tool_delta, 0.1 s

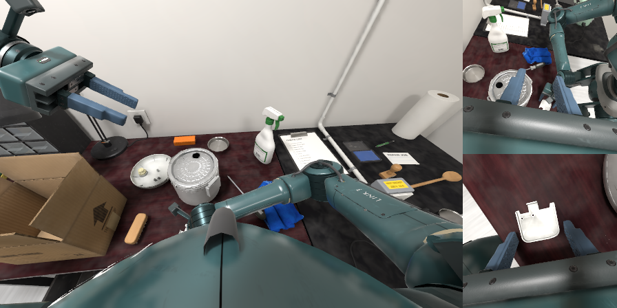R -129 564 148, -33 94 9, 25 0 97, 74. L -198 154 254, 81 58 4, 5 1 -100, 46. Base. Head -2 47. Camera 578, 0 74 68, 100 0 0

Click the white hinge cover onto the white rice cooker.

R500501500500500500495 L500500500 B500500500
